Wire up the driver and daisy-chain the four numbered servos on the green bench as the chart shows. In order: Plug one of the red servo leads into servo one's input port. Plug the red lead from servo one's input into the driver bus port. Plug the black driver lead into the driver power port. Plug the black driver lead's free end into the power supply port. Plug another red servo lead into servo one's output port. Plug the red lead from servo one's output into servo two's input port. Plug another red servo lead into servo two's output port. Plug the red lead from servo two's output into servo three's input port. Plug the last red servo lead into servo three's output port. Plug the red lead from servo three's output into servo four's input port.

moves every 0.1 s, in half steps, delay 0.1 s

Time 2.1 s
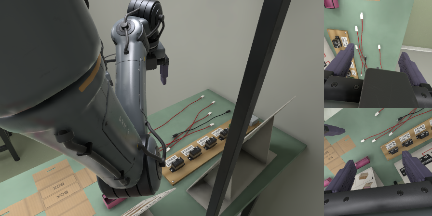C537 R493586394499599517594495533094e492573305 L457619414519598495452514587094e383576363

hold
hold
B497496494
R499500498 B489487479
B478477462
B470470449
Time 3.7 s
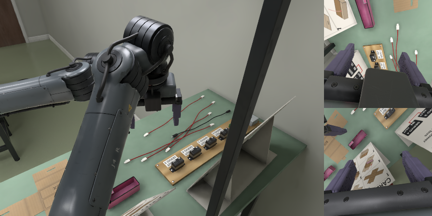C537 R499586347504599516600495505094e474573262 L471619377517598490478514597094e386576347

B456510442
B451512436
B447513430
B443514425
B442515423
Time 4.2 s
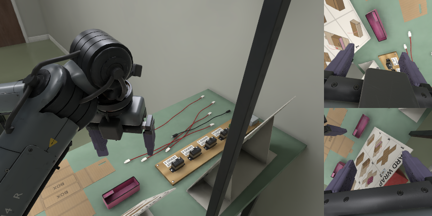C537 R484586325507599515598495483094e440573249 L463619361514598487500513599094e373576352

B441515422
B440515421
B441515422
B443515425
B446514429
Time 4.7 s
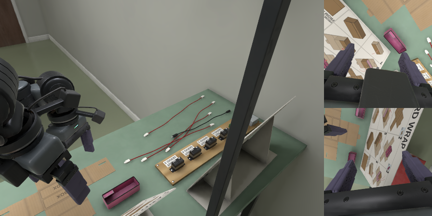C537 R457586303511599512589496454094e392573243 L447619343509598483529514595094e359576361

B450513434
B455511440
B461509448
B467507456
B474506465
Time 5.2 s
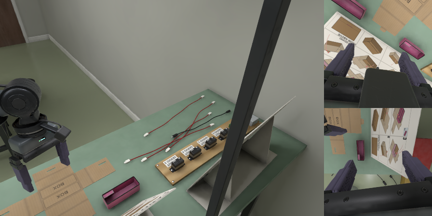C537 R431586292514599509575496434094e354573249 L431619333505598481551513585094e350576372

B481504475
B489502486
B495501494
B496504492
B491510483
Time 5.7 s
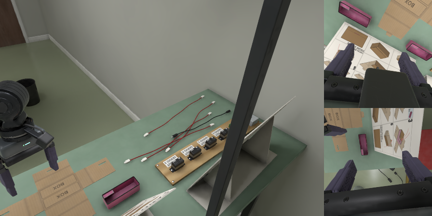C537 R422586289515599508569495428094e341573253 L425619330504598481558514580094e347576376

B484518471
B478524459
B474530449
B470535441
B466539435
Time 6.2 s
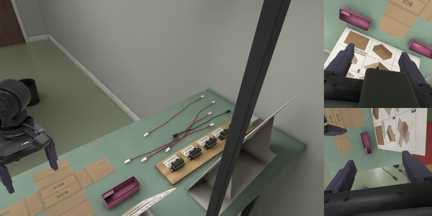C537 R414586292516599506558495419094e327573271 L424619332501598480569514571094e354576390

B463543430
B462545425
B462547422
B462547422
B462546424
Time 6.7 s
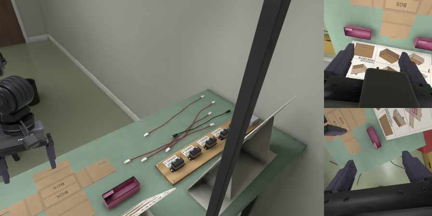C537 R401586300517599502536496407094e313573298 L420619336496598481585513551094e366576408

B463545427
B465542431
B468538437
B472533445
B476527453
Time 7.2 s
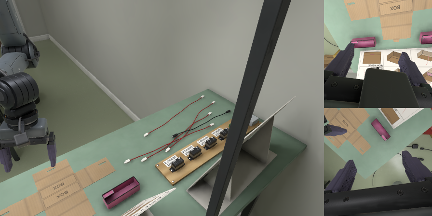C537 R390586312517599497510496401094e304573333 L418619341491598483595513526094e386576425

B481521463
B486515474
B492509485
B497504495
B498507500
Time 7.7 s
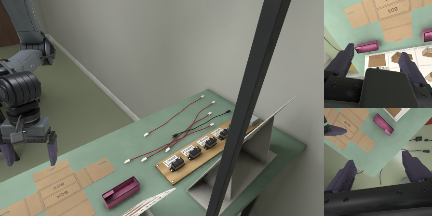C537 R386586318516599495497495400094e304573350 L418619344489598484598513514094e396576431

B496516501
B493527500
B491536500
B489544500
B487552500
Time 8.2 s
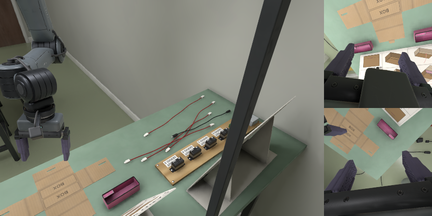C537 R395586323516599495497495400094e313573356 L427619349489598484598514514094e405576437

B485557500
B484561500
B484564500
B484565500
B484564500
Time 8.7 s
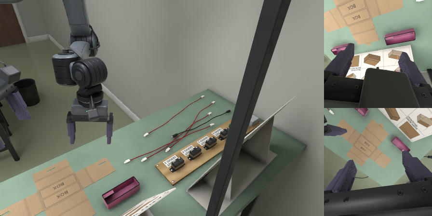C537 R423586341516599495497495400094e341573373 L455619366489598484598514514094e433576454

B484562500
B485559500
B486554500
B488548500
B490541500
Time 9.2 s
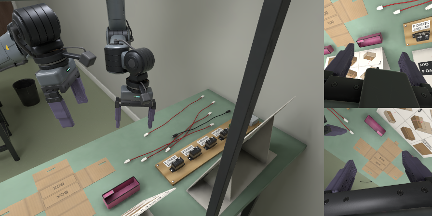C537 R453586358516599495497495400094e371573391 L485619384489598484598513514094e463576472

B492532500
B494522500
B497512500
hold
hold
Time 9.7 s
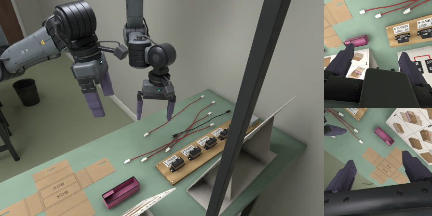C537 R467586367516599495497495400094e385573399 L499619393489598484598514514094e476576480

hold
hold
hold
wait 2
L496502497500502500500
L486508491501504497500
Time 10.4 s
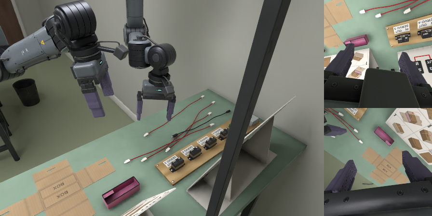C537 R466586367516599495497495400094e384573399 L499619392489598484598514514094e476576480

L476516485500508496500
L467522481498512492500
L453528475497516490500
L440534473497520490500
L429538472496522488500
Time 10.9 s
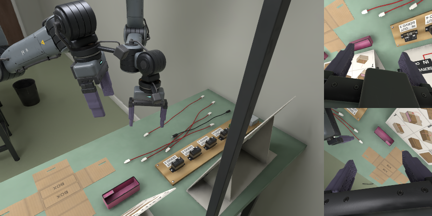C537 R467586367516599495497495400094e384573399 L491624388493598484600508505094e477576479

L418540473494526485500
L409540478492530484500
L396536474485538485500e503502494
L383512451477564483500e517504482
L381480429471592479500e538506464
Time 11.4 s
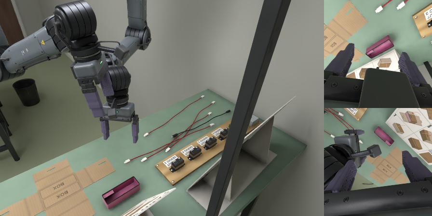C537 R467586367516599495497495400094e384573399 L467635381501598478597494478094e480577477

L383460428470608477500e548504454
L382462452472612476500e553502454
L384474482474610477500e552498457
L395488510478608475500e551496459
L410500534482604474500e549492460
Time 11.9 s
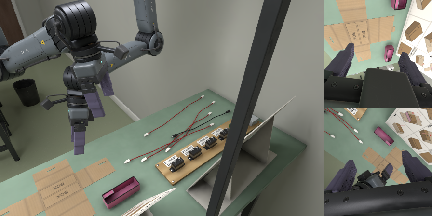C537 R467586367516599495497495400094e384573399 L435628367489590457534462414094e494578463

L427514554487598475500e548488463
L449524566490592476500e546486467
L470532572492584477500e543486470
L487534575498574479500e536486474
L501534570501562481500e531488477
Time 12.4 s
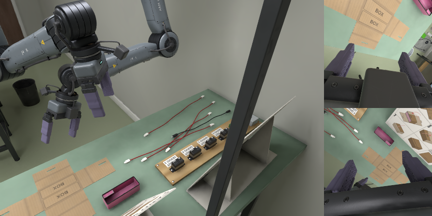C537 R467586367516599495497495400094e384573399 L418633382474589462447454428094e508575452

L509530559501552484500e526488482
L512524548501540486500e520490487
L512518535502528490500e513492491
L509512520502518495500e509496495
L505504509
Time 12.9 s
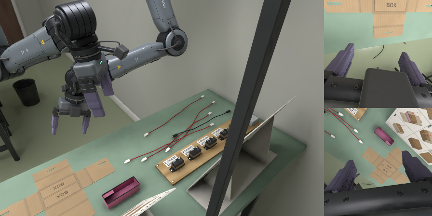C537 R467586367516599495497495400094e384573399 L419641397473593475416464459094e514571447

L501500502
hold
hold
L509510509503504496460
L517522518503508494460
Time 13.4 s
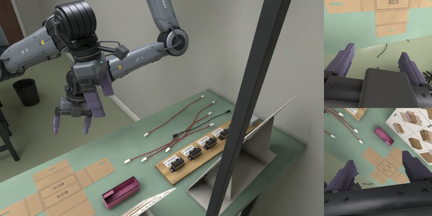C537 R467586367516599495497495400094e384573399 L420642398473593476414466462094e515571447

L527532529504512491460
L534538534508516489500
L543544543509520486500
L552548552511522483460e515494503
L563548559513526482460e518492504
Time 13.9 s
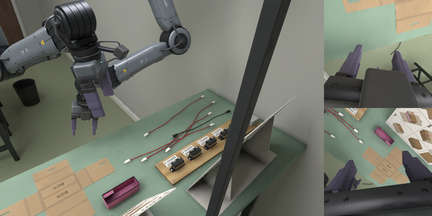C537 R466586367516599495497495400094e384573399 L429652408481597486406477474057e517571449

L569544563515528481470e519492510
L576538571517526482500e519492515
L581532572517526482500e520492517
L585524571519528481500e521490518
L585516571520526483500e520490517
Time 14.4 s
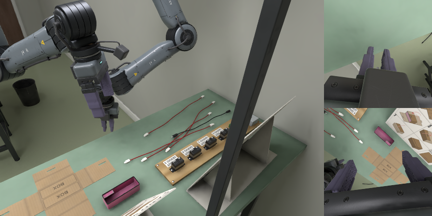C537 R467586367516599495497495400094e384573399 L452663428499600505400499500020e524567452

L587508570521524484500e523488517
L589500570521524484500e522488520
L588494569521524484500e521486518
L590490568521522484500e522486516
L592486567522520486500
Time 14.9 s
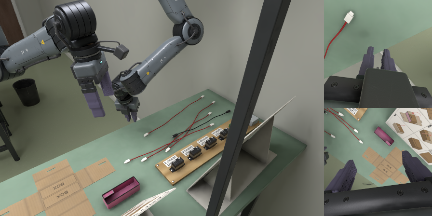C537 R467586367516599495497495400094e384573399 L474663446514597521403509521020e529564456

L591482565523520488500
L590480563523520488500
L590480563525520487500e521482505
L591480565525518487500e524478485
L592482562525518487500e529474469
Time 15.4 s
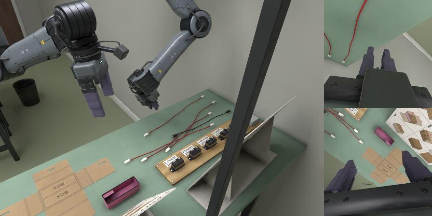C537 R467586367516599495497495400094e384573399 L499658464530588537410513542020e537559460

L594484561525516487500e528474463
L594488561526516489500e523476463
L595494560527514488500e516480462
L594500559527514488500e505488463
L588508555528514490500e498498479
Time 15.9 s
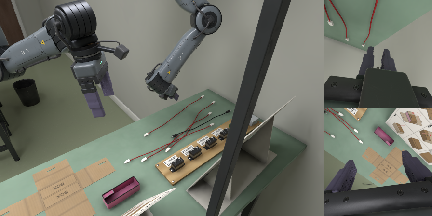C537 R467586367516599495497495400094e384573399 L525655481547572551419511558020e544552452

L584514553527512490500e491510496
L574516547523508492500
L563518537521506493500
L550518530517506493500
L538516525513506495500
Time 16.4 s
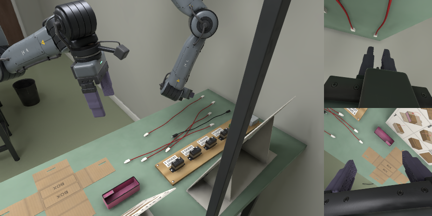C537 R467586367516599495497495400094e384573399 L546659493557555561426503567020e541554449

L530510518510504497500
L519506510505502497500
L509504504
hold
hold
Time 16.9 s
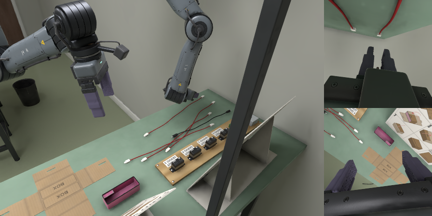C537 R467586367516599495497495400094e384573399 L552661497560550563427500569020e537558450

L508504507
L517508518
L525510530
L530514536
L537516539
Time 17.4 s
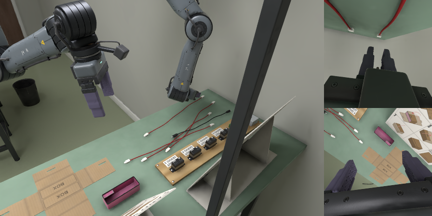C537 R467586367516599495497495400094e384573399 L556663502560550563428500569020e538558452

L538516541
L538520541501500502500
L535526536
L521530523500500500500
L506528508
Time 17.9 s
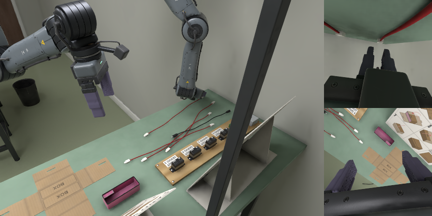C537 R467586367516599495497495400094e384573399 L566669512560550563427500569020e535560457

L498518501
L500508500
hold
L499502498
hold
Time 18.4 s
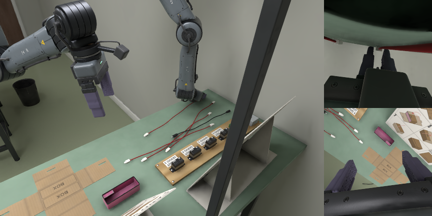C537 R467586367516599495497495400094e384573399 L566673513560550563427500569020e531564458

hold
L500500500500500500480
hold
hold
hold
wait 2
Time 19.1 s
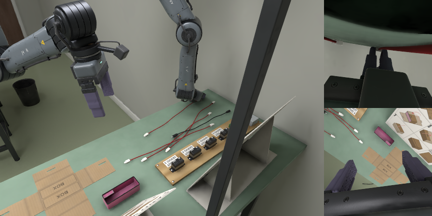C537 R467586367516599495497495400094e384573399 L566673513560550563427500569011e531564458

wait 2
L500490500
L500480500498498501500
L501468497493494499500e546462494
L499458494487490500500
L495454482478486501500
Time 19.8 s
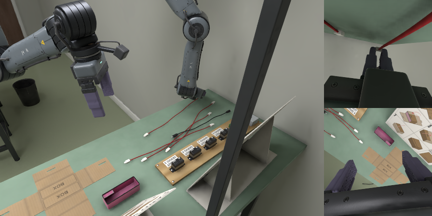C537 R466586367516599495497495400094e384573399 L566668512558552563426502567011e537559457

L494452472471482502500
L491456457470480502500
L490462451470478502500
L489470445469478501500
L491474441467480502500
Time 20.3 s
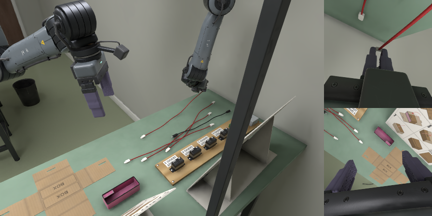C537 R467586367516599495497495400094e384573399 L563656502546569555415517550011e555537461

L492478438468480503500
L494480438470480502500
L492484434469480501500
L492486434469480501500
L494488433467480502500
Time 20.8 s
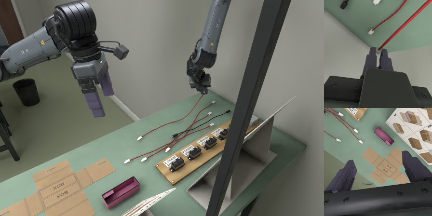C537 R467586367516599495497495400094e384573399 L561650484536584540407528526011e562521469

L494490433468480503500
L494490433470480502500
L495492430469480501500
L497494429467480502500
L498494431467480502500
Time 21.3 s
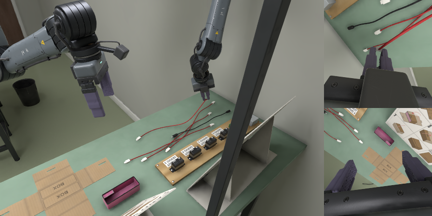C537 R467586367516599495497495400094e384573399 L560647465529594520405530498011e563512474

L499494430469480501500
L498496428470480502500
L498498431470480502500
L499498430467480502500
L501500429467480502500
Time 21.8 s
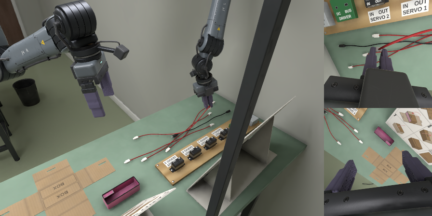C537 R467586367516599495497495400094e384573399 L559646446526597497407524471011e564509476

L502504431469480501500e500512487
L502506431469480501500e500516482
L501508429469480501500
L504516435469480501500
L503524437470482502500
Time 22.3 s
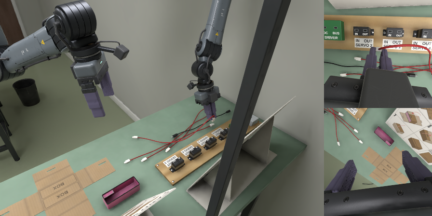C537 R467586367516599495497495400094e384573399 L560648427528592474415511449011e563513473

L502534449474486502500
L501544463482488500500
L501542481
L501532493497498499500
L502518499
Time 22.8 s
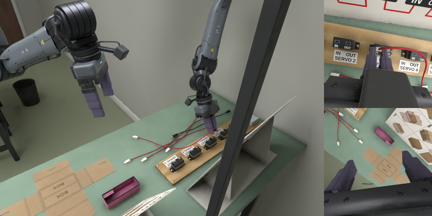C537 R466586367516599495497495400094e384573399 L560658416530587462421501439011e560525466

L499508503
L501502502
hold
hold
hold
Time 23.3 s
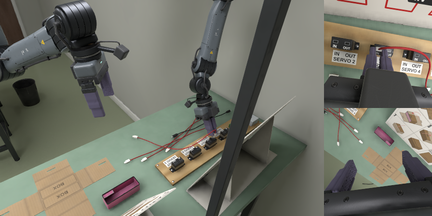C537 R467586367516599495497495400094e384573399 L560660417530587461421500439011e559527465

L499502498
L499504498
L499506498
L500506500
L500506500
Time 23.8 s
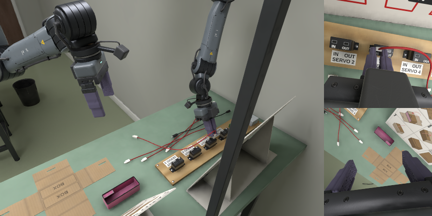C537 R467586367516599495497495400094e384573399 L560660416531587461421501439011e559528465

L500508500
L498510501
L497510504
L496512505
L494512506
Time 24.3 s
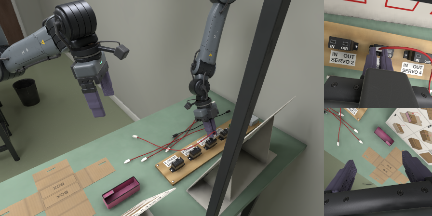C537 R467586367516599495497495400094e384573399 L560662416531587461421500439011e559529465

hold
hold
L492514506e499504489
L490516507
L490518507
